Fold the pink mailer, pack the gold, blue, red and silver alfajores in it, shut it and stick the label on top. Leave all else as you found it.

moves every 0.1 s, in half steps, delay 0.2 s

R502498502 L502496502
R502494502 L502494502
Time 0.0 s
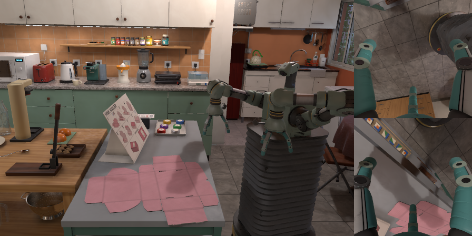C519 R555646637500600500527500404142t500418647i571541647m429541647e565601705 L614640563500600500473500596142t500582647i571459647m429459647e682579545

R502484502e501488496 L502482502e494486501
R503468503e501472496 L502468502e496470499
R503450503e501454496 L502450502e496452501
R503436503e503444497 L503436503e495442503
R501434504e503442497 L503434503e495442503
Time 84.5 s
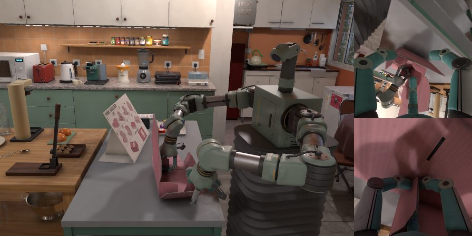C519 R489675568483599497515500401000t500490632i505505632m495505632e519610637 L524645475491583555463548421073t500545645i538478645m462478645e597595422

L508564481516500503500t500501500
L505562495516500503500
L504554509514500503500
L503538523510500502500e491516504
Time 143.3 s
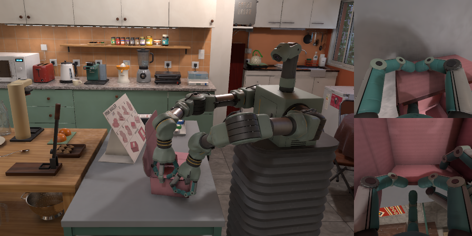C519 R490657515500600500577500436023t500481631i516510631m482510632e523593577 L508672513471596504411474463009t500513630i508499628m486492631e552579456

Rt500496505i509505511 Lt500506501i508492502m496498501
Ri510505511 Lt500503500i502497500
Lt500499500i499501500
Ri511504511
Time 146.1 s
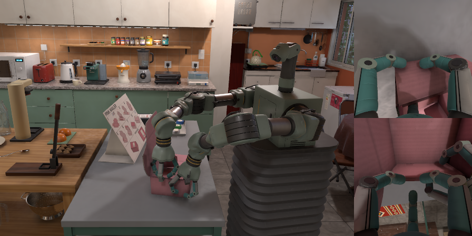C519 R490655515500600500577500436032t500475637i524510638m482510632e523592578 L508672513471596504411475462029t500522632i520489633m480489633e552579457

Rt500505496i486495492
R503494503t500504497i486495492
hold
hold
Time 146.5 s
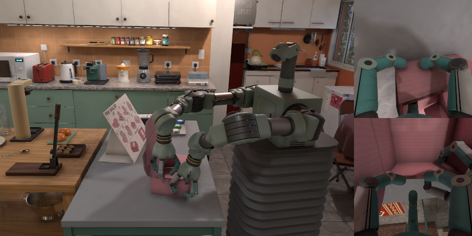C519 R490652516500600500577500436032t500478634i526513638m482510632e523590578 L508672513471596504411474463029t500522632i520489633m480489633e552578457

hold
L503498503
hold
R505498507
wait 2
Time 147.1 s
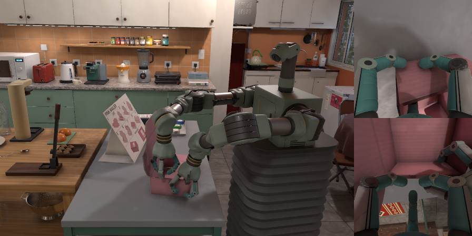C519 R490652515500600500577500436025t500480633i517510633m482510632e523589578 L508672513471596504411475463029t500522632i520489633m480489633e552578457

hold
R503498505
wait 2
L500498502t500494500i495503500m505502500
R504496509498498500500 Lt500490500
R514484538496494499500 L499500504t500496500i495503499m505503500
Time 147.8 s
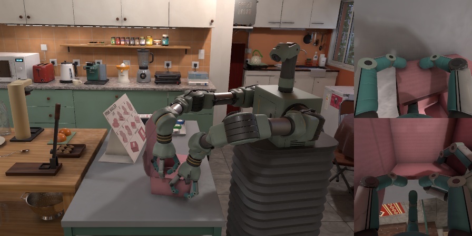C519 R490652516500600500577500436025t500480633i517510633m482510632e523589579 L508672513471596504411475463029t500522632i520489633m480489633e552578457

R527472571494488501500e466498599 Lt500497500i495503499m505503500
R536462598492484500500e463492633 L501498504t500498500i496502500m504503500
R540460609490486500500 Lt500495497i493504495m507504495
R537470612485504495500 L503496503500498500500t500491493i488507490m512507489
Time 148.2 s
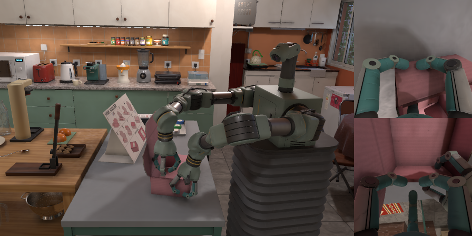C519 R492651520500600499579499439025t500480633i517510633m482510632e520589587 L508672513471596505411475463016t500515632i514492633m485491633e552579457

R535482614480524489500 L506498501500496500500i488506490m512508489
R534492616474540486500 L510498500500490500500t500492495i491503495m512508491
R532496617472548486500 L512498501500486500500i493499498m512509492
R531498619470550485500 L516498501500482500500t500494497i496497500m511508493
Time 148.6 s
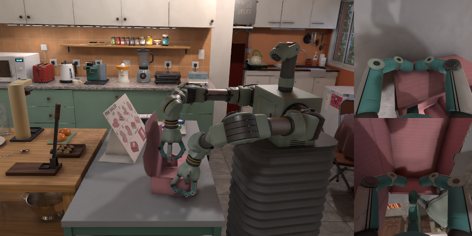C519 R498646538501600491579493439025t500480633i517510633m482510632e515589612 L508672513471596504411475462008t500512631i509498628m487491631e552579457

R534500618470550485500 L516496501498480500500t500496498i497496501m509508494
R545500604473548482500 L518496502498478500500t500497498i498495501m508507494
R561502587474548480500 L516496501500478500500t500498498i499493502m506507495
R577502570476546476500 L516498499500478500500t500499499i500493502m505507496
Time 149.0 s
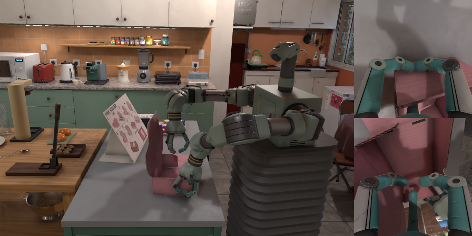C519 R503645557504596473558476422025t500480633i517510633m482510632e519598640 L510672513471596502415475454007t500511631i508499629m487491632e552579457

R588504558476546476500 L515498499500482500500t500500499m504507496
R593504551477544475500 L511498498500486500500e496498507
R592506547476540476500 L508498500500490500500
R567504533483528482500 L506498499t500498499i497495500m507508494
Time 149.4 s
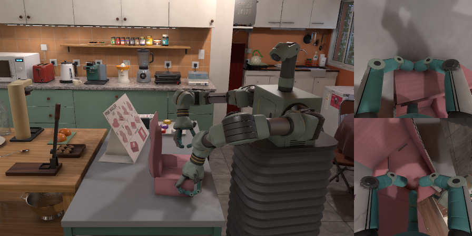C519 R512646569505591460535460415025t500480633i517510633m482510632e529608661 L512672513471596498421475445008t500511631i509498630m487491632e551580458

R537500518 Lt500499500i498496500m506507495
Lt500498499i497496500m507508494
hold
Lt500497498i496496499m508508493
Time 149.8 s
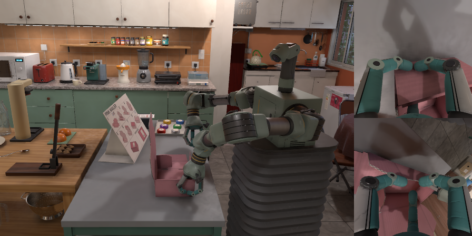C519 R526647577506585447511447416025t500480633i517510633m482510632e539615673 L513672514471596496424475440009t500512631i510496631m487492632e551579459

Li495496499
Lm507508494
Li496496499
R501498496 L506496499t500498499
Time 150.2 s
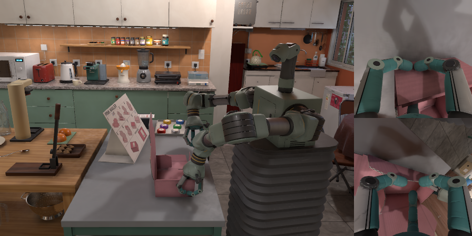C519 R526647576507585447510447416025t500480633i517510633m482510632e539615673 L513672513471596496424475440009t500511631i510496631m487492632e551579459

hold
hold
hold
L502496498i497496500
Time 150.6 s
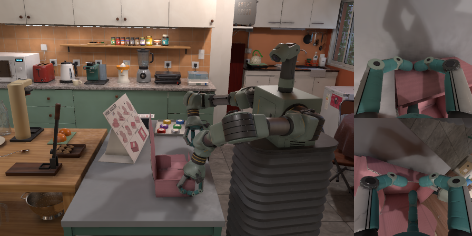C519 R526647576507585447510447416025t500480633i517510633m482510632e539615673 L514672513471596496424475440009t500511631i510496631m486492632e551579459

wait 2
Lt500499499i498498500m505505496
Lt500499500i500499500m501501499
Lt500501500i501499500m499499500
Lt500503500i502498500m498499500
Lt500504500i504498500m497499500
Lt500506500i506496500m495498500
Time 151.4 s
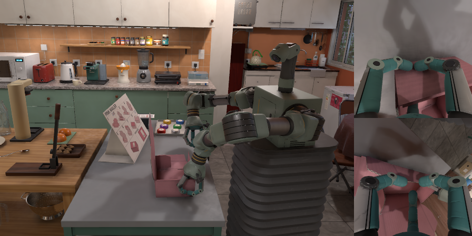C519 R526647576507585447510447416025t500480633i517510633m482510632e539615673 L514672513471596496424475440011t500512631i510496631m485491633e551579459

Lt500514501i514491501m488493500
Lt500514501i513491501m490494499
Lt500511501m493496500
Lt500505501m498499500
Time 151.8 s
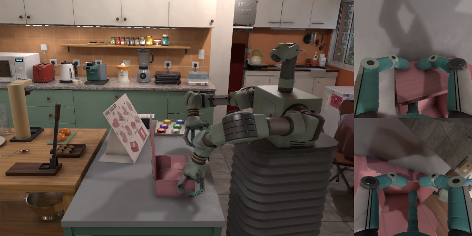C519 R526647576507585447510447416025t500480633i517510633m482510632e539615673 L514672513471596496424475440030t500522632i519490632m478488633e551579458

Lt500502500
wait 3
L504492501500502500500
L509476506500506500500
L514456509500510500500
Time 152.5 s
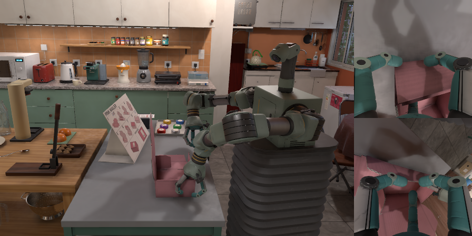C519 R526647576507585447510447416025t500480633i517510633m482510632e539615673 L514672513471596496424475440045t500530632i526485632m474485633e551579458

L518434510
L519416508
L515404507501502496500e521432496
L506404510500500490500
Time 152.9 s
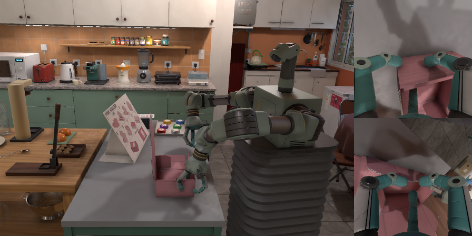C519 R526647576507585447510447416025t500480633i517510633m482510632e539615673 L515668514471596497422475443045t500530632i526485632m474485633e552575458

L485426523501500484500
L462456543501500478500
L441486563502500472500
L431504573502500470500
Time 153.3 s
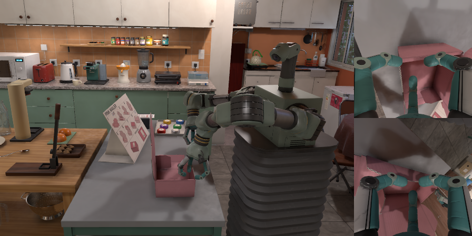C519 R526647576507585447510447416025t500480633i517510633m482510632e539614673 L516651516475597498420478444045t500530632i526485632m474485633e555564459

L433520571504500470500
L448526558503500476500
L472520535
L489508514501500494500
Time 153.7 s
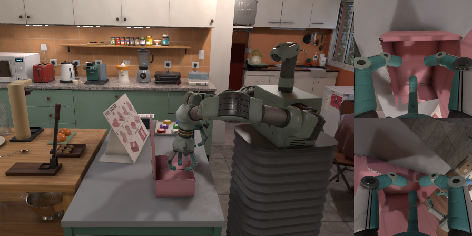C519 R525647576507585447510447416025t500480633i517510633m482510632e539614673 L506651527492600499418493444045t500530632i526485632m474485633e546566472

L500500502
hold
hold
hold
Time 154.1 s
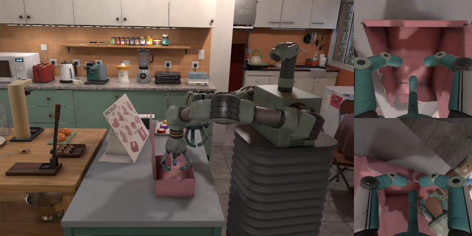C519 R526647576507585447510447416025t500480633i517510633m482510632e539614673 L502654532499600500417499444045t500530632i526485632m474485633e543570478

hold
hold
L501498496
hold
hold
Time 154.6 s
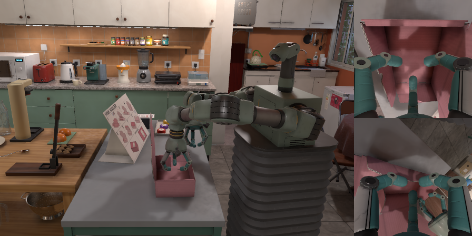C519 R526647576507585447510447416025t500480633i517510633m482510632e539614673 L502654532498600500417499444045t500530632i526485632m474485633e543570479

hold
L500524502500502498500i499500500m502501500
L497552505t500492500i492505500m509505500
L497574505t500490500i491505500
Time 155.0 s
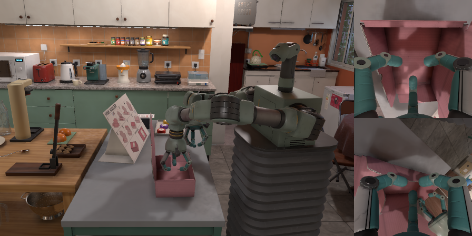C519 R526647576507585447510447416025t500480633i517510633m482510632e539614673 L502654532498600500417499444045t500530632i526485632m474485633e543570478

L500578502500500498500t500495500i496502500m505502500
L502572498t500497500i496502500m503502500
L503564497t500498500
L502552498
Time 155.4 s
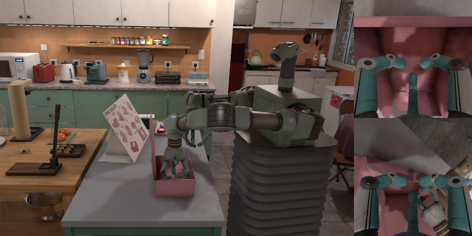C519 R526647576507585447510447416025t500480633i517510633m482510632e539614673 L501664533500600500417500444028t500522632i519489632m481489633e540578480

L502542498t500500499i498501499m503501498
L504534499t500497498i494503497m506503496
L504530499t500499500i499501499m502501499
L502524498t500497499i497502498m503502498
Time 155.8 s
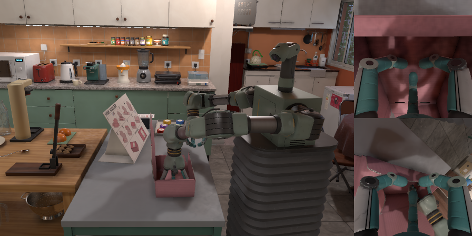C519 R526647576507585447510447416025t500480633i517510633m482510632e539614673 L501675533500600500417500444024t500521632i517490632m483490632e539585481

L502520498t500501502i503498502m497498502
L504520499t500502503i504498503m496498503
Lt500502504i504498504m495498504
Lt500503505i505498505m494497505
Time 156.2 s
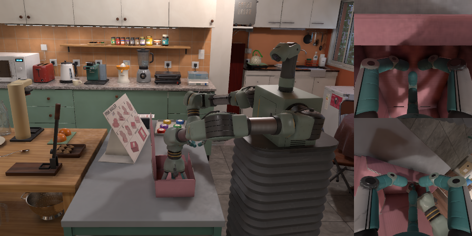C519 R526647576506585447510447416025t500480633i517510633m482510632e539614673 L501677532499600500417500444018t500518630i514491629m487492630e539587482

Li506498505m493497505
Lt500504506i506497506
Lt500505506i507497506m492497506
R506522499500504500500t500491499i508504499m493504500 Li508497506m491497506
R518568500500510500500t500490500i509505500m492505500 Lt500506506i508497507m491497506
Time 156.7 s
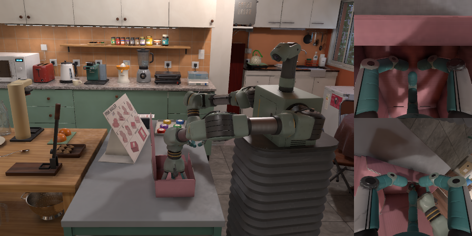C519 R526647576507585447510447416025t500480633i517510633m482510632e539615673 L500677532499600500417499444018t500517630i514491630m486491630e539587482

R513586507500512500500i508504500 Lt500507506i509497507m490497506
R492564517m496502500 Li510497507m490496506
R463526521t500499500m498501500 Lt500508506m490496506
R445506517 Lt500508506i511496507
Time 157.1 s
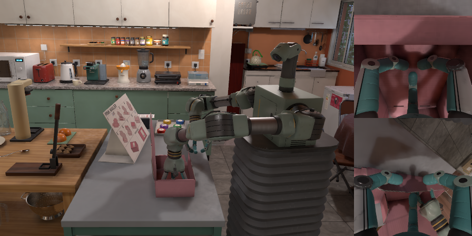C519 R528655576505585447507447415041t500471633i525514633m476514632e542619674 L500677532499600500417499444019t500517631i514491631m485491631e539587482

R437500507 Lt500508506m491496506
R436498494 Li511495507m491495506
R439498481 Lt500508506i512495507
R444498467 Lt500509506i512494507m491495506
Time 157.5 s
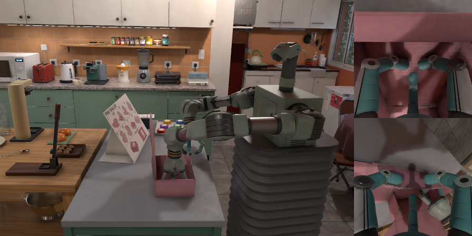C519 R519659579504585447506447416044t500470633i526515633m474515633e543620675 L500676533499600500417499444020t500518632i515492632m483491632e539587482

R452498457 Li513494507
R460498446 Lt500509506m491495506
R473498437t500499500i498501500m501499500 Li512493507m491495506
R487500430t500501499i496499498m504498498 Lt500509506i512493507m491495506
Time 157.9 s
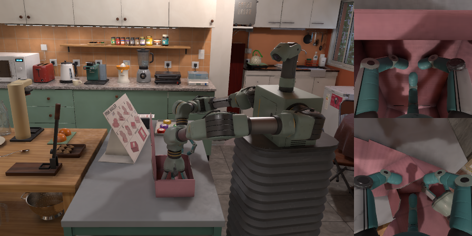C519 R510659575504585447505447416045t500469633i527514632m474515633e538620669 L500676533499600500417499444022t500519632i517491632m483491632e539587482

R501498431t500502499i495497498m505497498 Lm490495506
R514498434t500501500i501500501m499501501 Lm490495507
R527498440t500501500m497502501e478504458
R536498448 Li512493508
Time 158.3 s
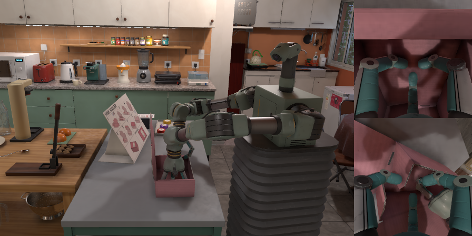C519 R508659564504585447506447415040t500469632i523513631m477513631e532622659 L500676533499600500417500444023t500519632i517491632m483490632e539587482

R538498459 Lt500509506i512492507
R537498469t500501500
R533500481i501501500 Lt500509506
R529502488t500501500i502501501 Li511492507
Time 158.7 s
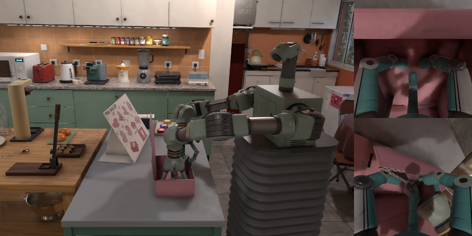C519 R513658556503585447506447415044t500469633i525514632m474515632e529622653 L500676533499600501417500444024t500520633i518491632m483490633e539587482

R515494495i504501501
R494478501i502500500
R478458507
R471440510 Li510492507
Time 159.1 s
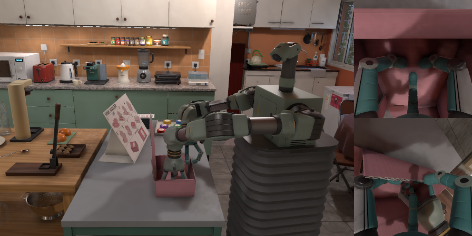C519 R517659554503585447506447415044t500470633i526515633m474515632e529623652 L500676533499600501417500444024t500520633i518490632m483490633e539587482

R477442509i499500500 Lt500509506
R487460505
hold
L507526495498500498500
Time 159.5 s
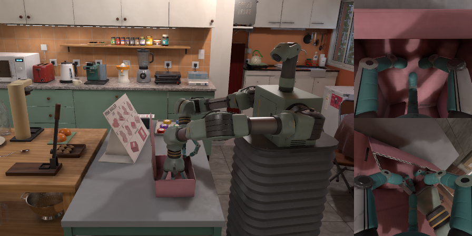C519 R513650556504585447506447415045t500470633i526515632m474515632e527618652 L500676533499600501417500444024t500520633i518490633m483490633e539587482

Rt500499500
Li509492507
Lm490495506
hold
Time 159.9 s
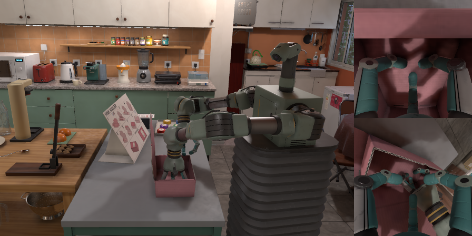C519 R512649556503585447506447415044t500470633i526515632m474515632e527617652 L500676533499600500417499444024t500520633i518490633m483490633e539587482

R498500498 Lt500509505
R498502498
hold
Li508492507
hold
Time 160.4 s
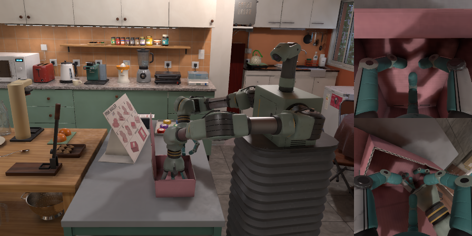C519 R512649556503585447506447415045t500469633i526515632m474515632e527617652 L500676533499600500417499444025t500520633i518490633m483490633e539586482

hold
R486500538510500500500 Lt500508505
R469500575520500500500 Lm490496506
R458500608528500502500 Lt500507505
R457502615530500502500
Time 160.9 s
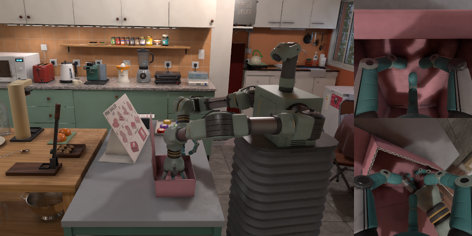C519 R511649559503586449506449414045t500469633i526515632m474515632e527617653 L500676533499600500417499444025t500521633i518490633m483490633e539586482

R458512618530500502500
R460522616531500500500
R462530617529500500500 Li507493507
R465534613528500502500
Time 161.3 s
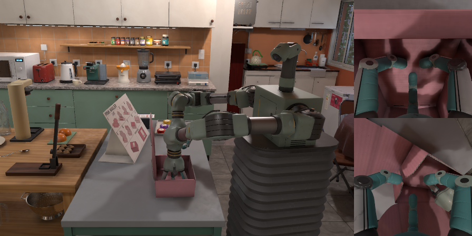C519 R504651578502593464506464407045t500469633i526515632m474515632e529609661 L500676533499600500417499444025t500521633i518490633m483490633e539586482

R468542608526500502500 Lt500506504
R475554597524500501500 Lm491497505
R482572582520500500500
R492582566516500501500
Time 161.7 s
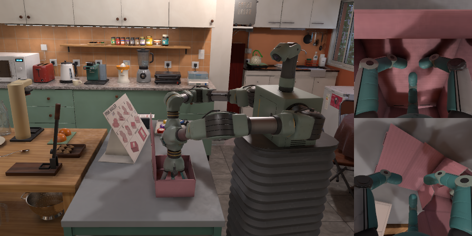C519 R498657598501598479507479402045t500469633i526515632m474515632e534605669 L500676533499600500417499444025t500521633i518490633m483490633e539586482

R497562542 Lt500505504
R500534520506500501500
hold
hold
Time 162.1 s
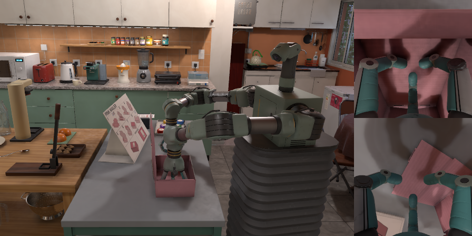C519 R496669609501599487507487401045t500469633i526515632m474515632e537608672 L500676533499600500417499444025t500521633i518490633m483490633e539586482

Lt500504504
R500498498
R500508498 Lt500504503i506494507
R500528500498500500500
R500540498496500499500 Lm491498505
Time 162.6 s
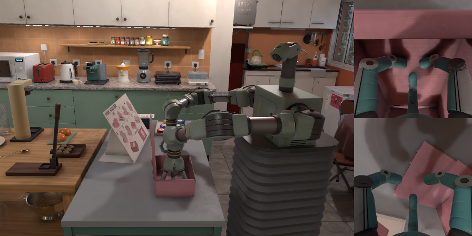C519 R496670609501599488507488401045t500469633i526515632m474515632e537608672 L500676533499600500417499444025t500521633i518490633m483490633e539586482

R499538496 Lt500503503
R499526494
R500512492
R501506488 Lt500503502
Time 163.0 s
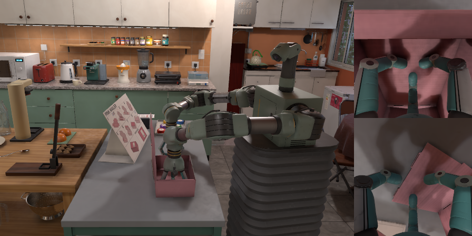C519 R496675609502599486507486401045t500469633i526515632m474515632e538611672 L500676533499600500417499444025t500521633i518490633m482490633e539586482

R502504480t500500501 Lt500502502i506494506m492498505
R502502480492500500500
R503496486478500499500t500500502
R503492495464500498500
